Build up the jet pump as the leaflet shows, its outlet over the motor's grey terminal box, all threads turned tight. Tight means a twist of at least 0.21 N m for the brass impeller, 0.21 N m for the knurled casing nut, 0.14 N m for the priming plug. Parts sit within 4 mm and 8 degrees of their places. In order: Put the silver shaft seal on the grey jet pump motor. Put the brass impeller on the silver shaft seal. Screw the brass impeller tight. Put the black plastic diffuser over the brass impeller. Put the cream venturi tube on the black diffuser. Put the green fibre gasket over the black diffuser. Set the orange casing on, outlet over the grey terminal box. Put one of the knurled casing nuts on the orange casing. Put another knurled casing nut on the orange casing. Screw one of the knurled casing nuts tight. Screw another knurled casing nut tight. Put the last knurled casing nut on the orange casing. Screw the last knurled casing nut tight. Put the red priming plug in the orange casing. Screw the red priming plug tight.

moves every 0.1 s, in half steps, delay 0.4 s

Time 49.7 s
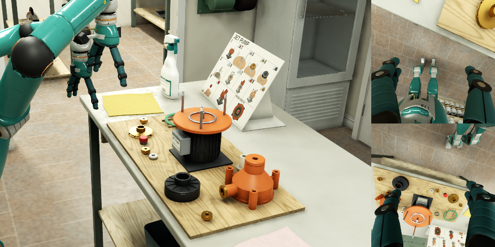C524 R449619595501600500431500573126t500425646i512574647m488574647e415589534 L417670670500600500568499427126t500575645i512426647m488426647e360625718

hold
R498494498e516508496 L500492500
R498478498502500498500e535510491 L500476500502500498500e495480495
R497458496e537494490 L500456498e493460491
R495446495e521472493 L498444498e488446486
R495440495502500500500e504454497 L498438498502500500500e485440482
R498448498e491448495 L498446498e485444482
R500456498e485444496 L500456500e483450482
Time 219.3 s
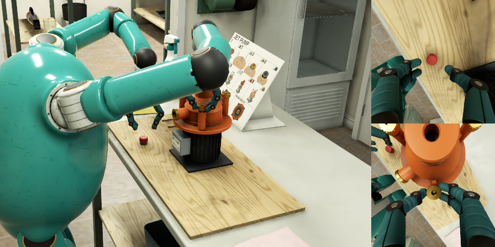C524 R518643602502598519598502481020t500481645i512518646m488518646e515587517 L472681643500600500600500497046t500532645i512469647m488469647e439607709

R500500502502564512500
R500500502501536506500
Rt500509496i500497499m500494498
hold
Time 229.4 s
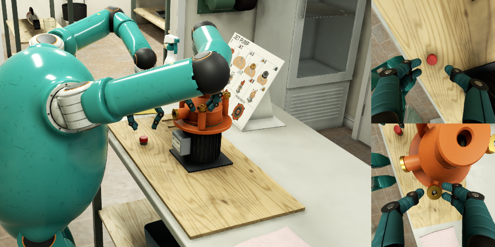C524 R518643601502598519592491539035t500473645i512525646m488525646e516590516 L472681643500600500600500497046t500532645i512469647m488469647e439607709

R502502500497386478500e507514503
R502500502499386478500
R502498502499386480500
R502498500499386478500e505512503
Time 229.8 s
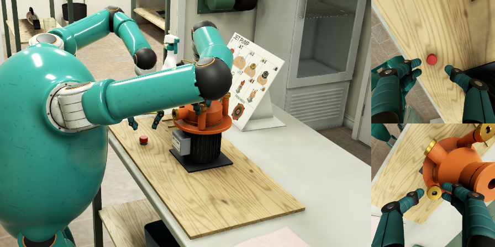C524 R518643601502598519530481594035t500473645i512525646m488525646e517593516 L472681643500600500600500497046t500532645i512469647m488469647e439606708

R500500502499386478500
R500500502499388478500
R500500502497388478500e503510506
R500500502499386478500
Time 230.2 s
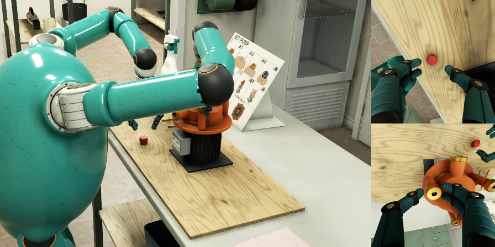C524 R518644601502598519447484583035t500473645i512525646m488525646e519597516 L472681643500600500600500497046t500532645i512469647m488469647e439607709

R500500502499386478500
R500502502499386478500
R498500502499386478500e503506506
R498500500497390478500
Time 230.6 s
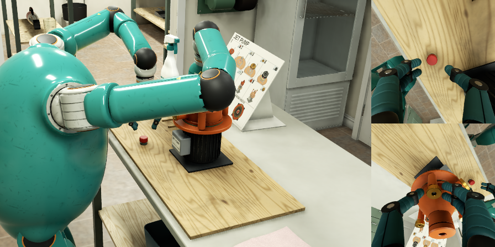C524 R519643602502598519401499515035t500473645i512525646m488525646e520599517 L472681643500600500600500497046t500532645i512469647m488469647e439607709

R498498500497410482500
R498498502500436488500
R500500500501466494500
R500502500500488498500
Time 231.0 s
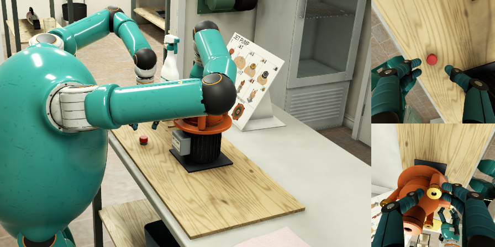C524 R519644602502598519424514436035t500473645i512525646m488525646e520602518 L472681643500600500600500497046t500532645i512469647m488469647e439607709

hold
R500500500
Rt500504500i500497500m500496500
R500500500500500500500t500510500i500491500
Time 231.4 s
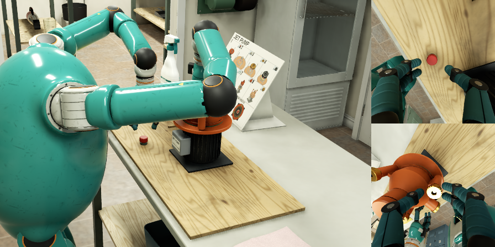C524 R518643602502598519465519408035t500473645i512525646m488525646e521604519 L472681643500600500600500497046t500532645i512469647m488469647e439607709

R500500500500498500500t500504500i500496500m500496500
Rt500505500i500496500m500496500
R500500500500502500500t500499500i500502500m500496500
R500500500501522504500m500496500
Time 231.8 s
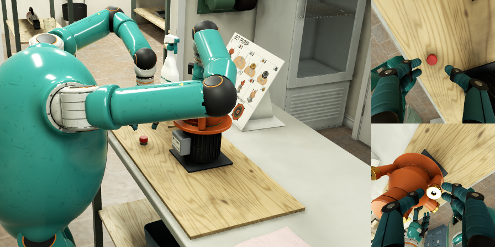C524 R518643602502598519466518408032t500475645i512524646m488524646e521604519 L472681643500600500600500497046t500532645i512469647m488469647e439607709

R502500500502550510500t500503499i500498499m500499499
R502500500500580516500t500507498i500494499m500497499e497488496
R502500500501602518500t500508497i500493498m500496498
R500500498501610520500t500508497m500494498
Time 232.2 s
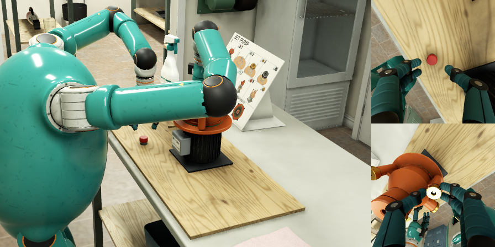C524 R518643602502598519464518408025t500479646i512522647m488520647e521604519 L472681643500600500600500497046t500532645i512469647m488469647e439607709

R500500498501614522500t500506498e495484493
R500500498501614522500t500506498i500495499
R500500498501614522500t500507498
R497502496501614522500i500494499
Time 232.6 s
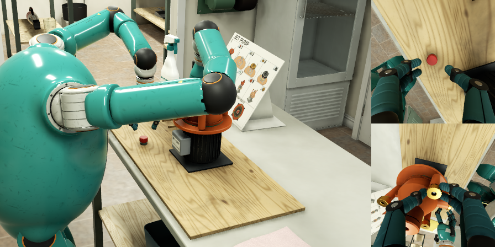C524 R519643602502598519416512447022t500481645i512520646m488519646e521602518 L472681643500600500600500497046t500532645i512469647m488469647e439607709

R497502496501614522500m500494498e493482493
R498502498501614522500t500508498i500494498
R498500498503616522500
R496500499503614522500
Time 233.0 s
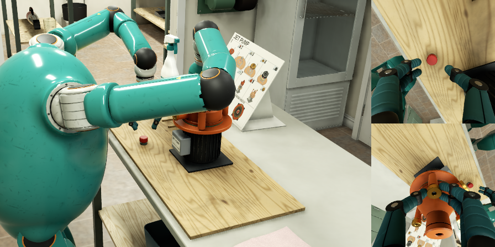C524 R519643602502598519404496529021t500481645i512519646m488519646e520599518 L472681643500600500600500497046t500532645i512469647m488469647e439607709

R496500501501614522500e495484495
R496500501501614522500
R496500503503610522500
R498500502503590518500
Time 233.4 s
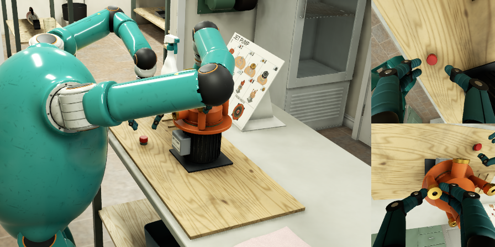C524 R519644601502598519460484590020t500482645i512519646m488519646e518596517 L472681643500600500600500497046t500532645i512469647m488469647e439607709

R498500502502564512500e496488499
R498502502501534506500
R500502502500512502500
hold
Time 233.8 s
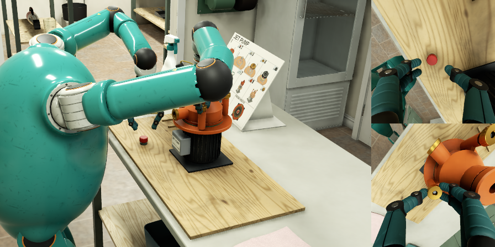C524 R518644601502598519540482590020t500482645i512519646m488519646e517593516 L472681643500600500600500497046t500532645i512469647m488469647e439607709

hold
R500500500503524504500t500515494i500487495m500487496
R500500500502552510500t500525487i500479491m500479492
R500500502502576514500t500529484i500476489m500476490
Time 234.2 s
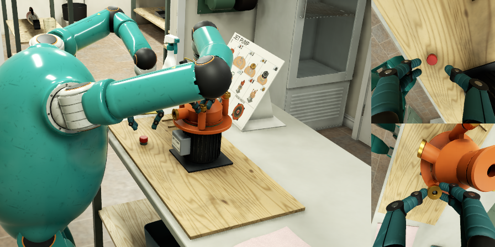C524 R518644601502598518560484579020t500482645i512519646m488519646e517592516 L472681643500600500600500497046t500532645i512469647m488469647e439607709

R500500502502590516500t500530484i500475488m500475489e494486499
R500500502503598518500
R500500502501598520500i500476489m500476490
R500500500503594518500e494486499
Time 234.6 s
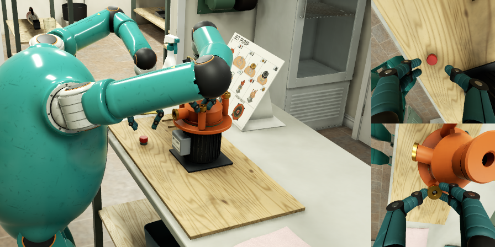C524 R518644601502598519578487561019t500483644i512518646m488518646e517591516 L472681643500600500600500497046t500532645i512469647m488469647e439607709

R500500500502586516500
R500500498502576514500
R500500498502566514500
R500500498502554512500t500531483m500478491
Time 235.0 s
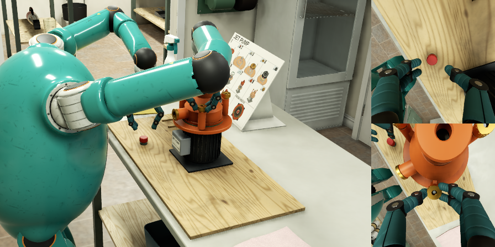C524 R518644602502598519600499495018t500482645i512517646m488517645e516589516 L472681643500600500600500497046t500532645i512469647m488469647e439607709

R498500498502546510500e494488499
R497500496499536508500
R495502495499524506500
R495502495501512504500
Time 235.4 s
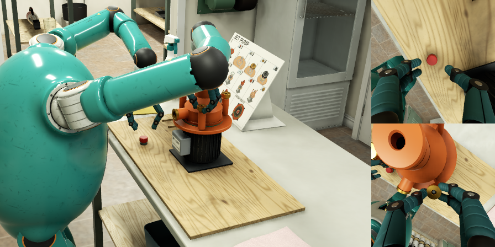C524 R518644602502598519584509446018t500482645i512518646m488516645e515586516 L472681643500600500600500497046t500532645i512469647m488469647e439607709

hold
hold
R495502495500502502500t500524488i500483493m500482493
R495502495500504502500t500509497i500494498m500494498
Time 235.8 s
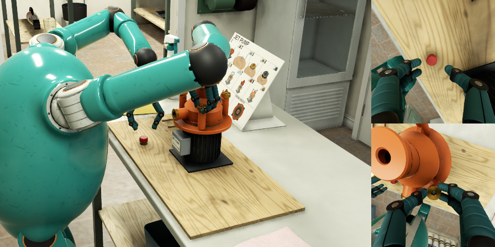C524 R518644602502598519570512429018t500482645i512517645m488517645e514585517 L472681643500600500600500497046t500532645i512469647m488469647e439607709

Rt500499500i500501500m500501500
R497502496500498500500t500498500i500502500m500502500
R500502498499476496500t500497500i500502500m500503500
R500500502499450492500t500497500i500503500m500504500
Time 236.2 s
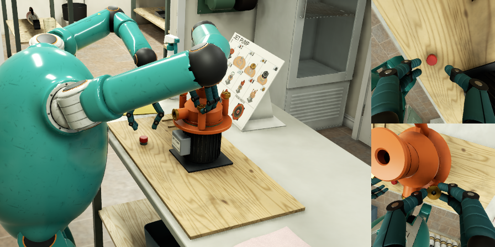C524 R518644602502598519569513428018t500482645i512517645m488517645e514585516 L472681643500600500600500497046t500532645i512469647m488469647e439607709

R500500502498420486500t500495500i500505501m500505501
R500500500499396480500i500506501e506514501
R502500498499386478500i500504501m500503501
R500500498499384478500i500502500
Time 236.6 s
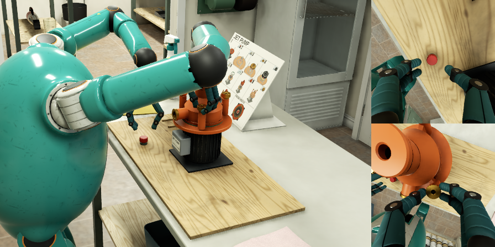C524 R518644601502598519576511436025t500478645i512520646m488520646e514585516 L472681643500600500600500497046t500532645i512469647m488469647e439607709

R500500498499384478500e506516499
R502500498499388478500m500501500
R502500500497408482500
R500502500498434488500e502504502
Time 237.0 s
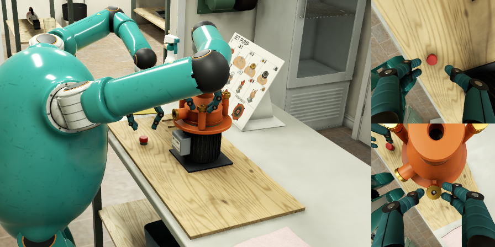C524 R518644601502598519600497506034t500474645i512526647m488524647e516588516 L472681643500600500600500497046t500532645i512469647m488469647e439607709

R500500500499464494500
hold
hold
hold
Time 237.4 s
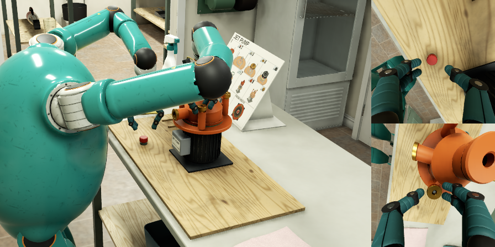C524 R518644601502598519568485572035t500474645i512526646m488525647e517592516 L472681643500600500600500497046t500532645i512469647m488469647e439607709

Rt500504500i500496500m500496500
R500500500500500500500t500511500i500489500m500489500
R500500500500498500500t500508498i500494499m500494499
Rt500502500i500498500m500498500
R500500500500498500500t500507497i500494498m500494498
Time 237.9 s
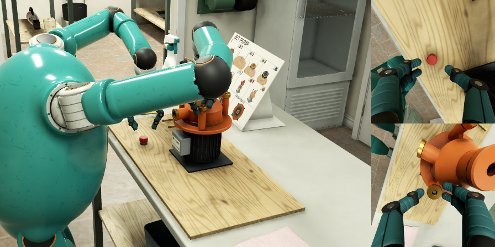C524 R518644601502598519560484578035t500474645i512526646m488525647e517591516 L472681643500600500600500497046t500532645i512469647m488469647e439607709

R500500500500502500500t500520492i500484494m500484494
R500500500501526504500t500531485i500475490m500475490
R500500500502550510500t500531483i500474489m500475489
R502500498502560512500
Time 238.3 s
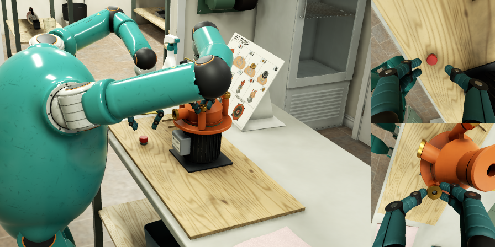C524 R518644601502598519560484579024t500480645i512521647m488520647e517592516 L472681643500600500600500497046t500532645i512469647m488469647e439607709

R502500498500560510500m500475489
R501500496499554508500i500477490
R502500498501546508500t500529484i500475488
R504500497501536506500
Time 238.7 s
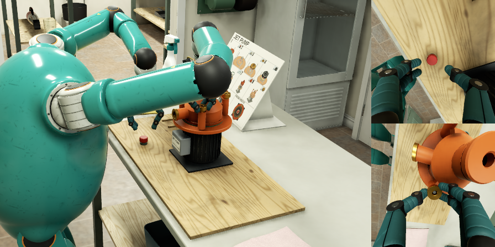C524 R518644601501598519577487563018t500483644i512518646m488518646e517591516 L472681643500600500600500497046t500532645i512469647m488469647e439607709

R503500493501524504500
R503500491500514502500i500477489m500474488
Re495492495
hold
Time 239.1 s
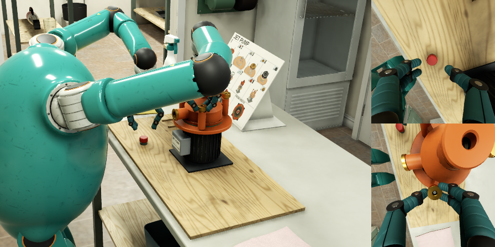C524 R518644602502598519595492532018t500483644i512517646m488518646e516590516 L472681643500600500600500497046t500532645i512469647m488469647e439607709

hold
R503502491499518504500
R503502491499536508500
R503500491501544508500
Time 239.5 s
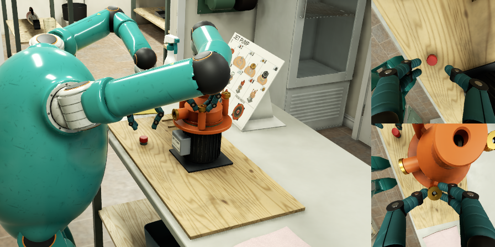C524 R518644602502598519597493524018t500483644i512517646m488519646e516589516 L472681644500600500600500497046t500532645i512469647m488469647e439607709

R501500494501542508500
R501500496499534506500
R502500498499524504500i500474488m500477490
R500500500500514502500m500481492
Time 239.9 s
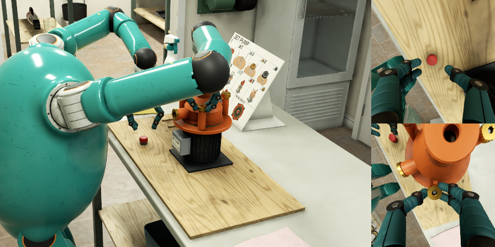C524 R518644602502598519600497508018t500483644i512517646m488518646e516589516 L472681643500600500600500497046t500532645i512469647m488469647e439607709

hold
hold
Rt500523489i500479491m500487494
R500500502502502500500t500508497i500492498m500495499
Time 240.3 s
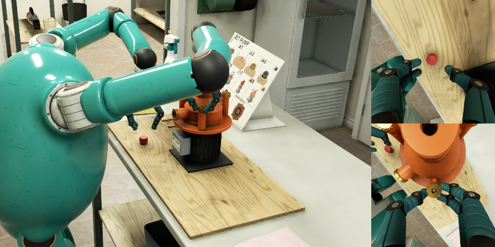C524 R518644601502598519599501487016t500483644i512520646m488514645e515588516 L472681643500600500600500497046t500532645i512469647m488469647e439607709

R500500502502504502500t500499500i500501500m500501500
R501500504500500500500t500498500i500502500m500502500
R501500506499478496500t500497500i500503500m500503500
R501500506499450492500t500497500i500504500m500504500
R501500504498430488500t500494500i500504500m500508501e503504504
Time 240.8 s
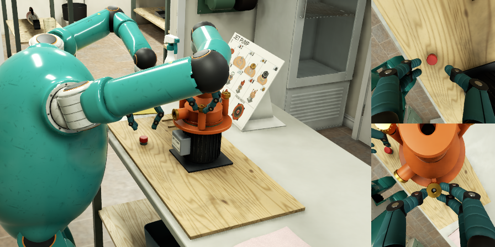C524 R518644600502598519599501486017t500483644i512520646m488514645e515588515 L472681643500600500600500497046t500532645i512469647m488469647e439607709

R500500502500418484500i500502500m500509501
R500500500499412482500t500496501m500508501
R500502498500414484500m500503501
R500500500498426486500
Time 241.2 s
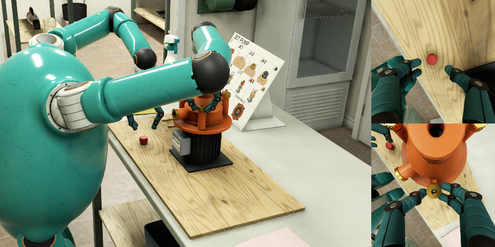C524 R518644601502598519600498502025t500479645i512523647m488518645e516589516 L472681643500600500600500497046t500532645i512469647m488469647e439607709

R502500500498442490500
R500500500499466494500
hold
hold
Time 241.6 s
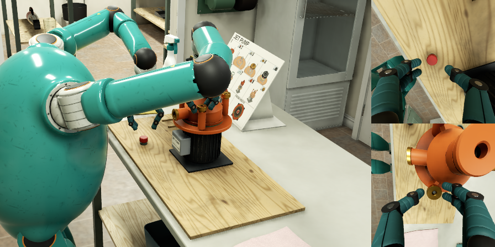C524 R518644601502598519579487560035t500474645i512525647m488526646e517591516 L472681643500600500600500497046t500532645i512469647m488469647e439607709

hold
R500500500500500500500t500509500i500491500m500491500
R500500500500498500500t500504499i500497499m500497499
Rt500514495i500489497m500489497
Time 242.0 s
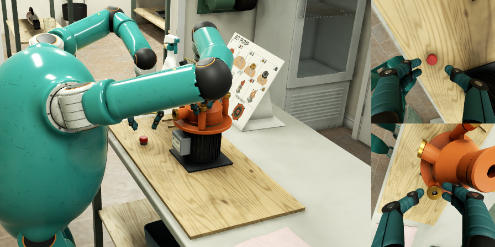C524 R518644601502598519559484579035t500473646i512525647m488526647e517593516 L472681643500600500600500497046t500532645i512469647m488469647e439607709

R500500500500498500500t500505500i500495500m500495500
Rt500500501i500499500m500499500
R500498500500502500500t500512496i500490497m500491497e498492498
R500500500501524504500t500525488i500480492m500481492e496490499
R500500500501546508500t500530483i500475489m500476490
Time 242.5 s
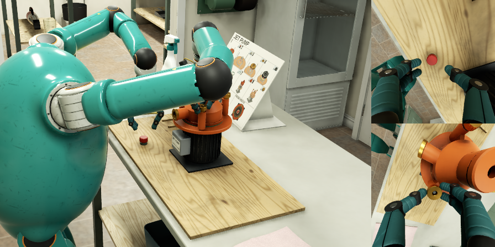C524 R518644601502598519558484580024t500480644i512521646m488521646e517593516 L472681643500600500600500497046t500532645i512469647m488469647e439607709

R500498500502558510500m500477490
R502500500502560512500t500529484i500475489m500475489
R502500500502562512500i500476489
R502500500500562512500t500528485
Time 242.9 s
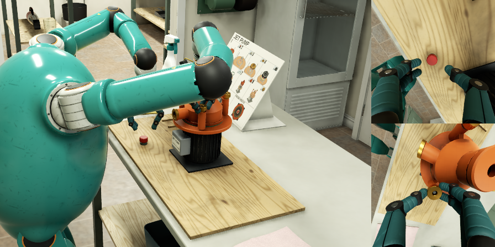C524 R518644601502598519563484576020t500482645i512519646m488519646e517592516 L472681643499600500600501497046t500532645i512469647m488469647e439607709

R503500495500554510500i500479490m500472488e494484499
R505500493499546508500i500482491
R505500491501536506500
R505500491501526504500
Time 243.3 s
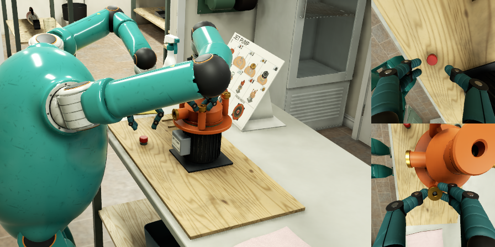C524 R517644602501598520590490543017t500484644i512515646m488520646e516591516 L472681643500600500600500497046t500532645i512469647m488469647e439607709

R502500490498514502500i500486493m500470487
hold
hold
L500512498t500496501i500504500m500504500
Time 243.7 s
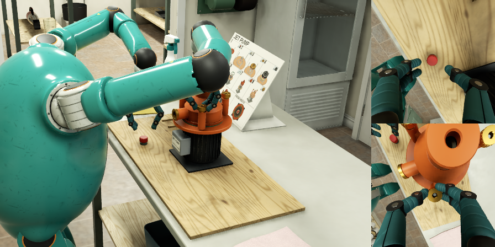C524 R517644603502598520599496511015t500484644i512511645m488521646e516588517 L472681644500600500600500497046t500532645i512469647m488469647e439607709

Ri500488494 L500526498t500496499i500504499m500504499
L499538496t500485496i500513497m500512497
L499544496t500495499i500504499m500504499
L500538498t500488497i500509498m500509498
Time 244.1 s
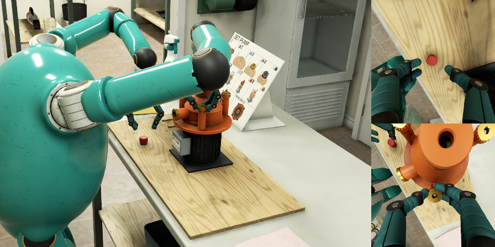C524 R517644603502598519600497506015t500484643i512510644m488521646e516588517 L472681644500600500600500497046t500532645i512469647m488469647e439607709

L498528498t500506502i500496501m500496501
L497516496
Rm500469486 L499506496t500509503m500494502
Lt500504501i500497501
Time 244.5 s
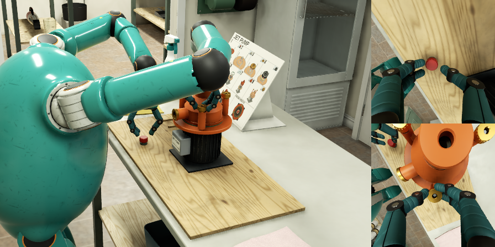C524 R517644603502598519600497506015t500484643i512510644m488521646e516588517 L472689643500600500600500497028t500522643i512477645m488477645e441611709

hold
hold
hold
hold
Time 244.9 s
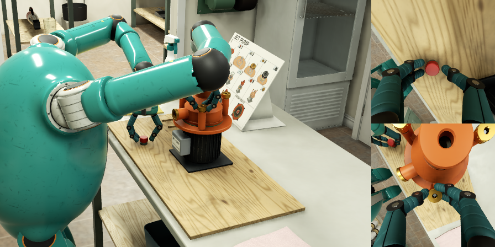C524 R517644603502598519600497506015t500484643i512510644m488521646e516588517 L472693643500600500600500497035t500527645i512475646m488474646e441614709

L501498496
Ri500489495
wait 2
R502500488500502502500t500515494i500494497m500483494 L499498496t500492500i500509500m500509500
Rt500499500i500500499m500499500 L499496496t500488500i500512500m500512500
Rt500499500i500501500m500501500 L500496498500498500500t500491500i500508500m500509500
R502502488498504500500t500498500i500503500m500502500 Lt500491497i500507498m500507498
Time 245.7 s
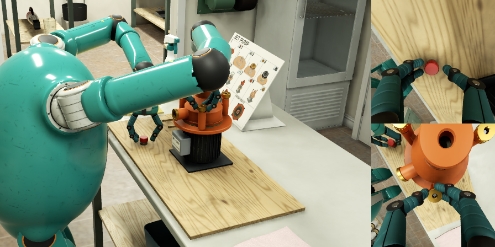C524 R517644603502598519600497506015t500484643i512510645m488521646e516588517 L472693643500600500600500497038t500528646i512473647m488473647e441614708

Rt500497500i500504500m500503500 Lt500480491i500516494m500515494
R502498490t500491500i500513500m500507500 L500500498500498500500t500470484i500524489m500524489
R503478491t500481501i500526501m500515500 Lt500470483i500525488m500524489
R505460491i500529500m500513500 L502496498t500470484i500527488m500525489
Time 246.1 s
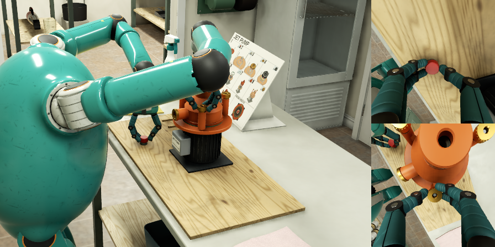C524 R517644603502598520600497505019t500482644i512512645m488523647e516588517 L472692643500600500600500498022t500520646i512481647m488481647e441614708

R523468476494500501500t500488501i500518500m500508500 L500480500500498500500
R546490455486500502500i500505500 L500464500500496500500
R569514433482498503500i500498501 L500450498500490500500e494462499
R579530421482498501500 L502436498500478500500
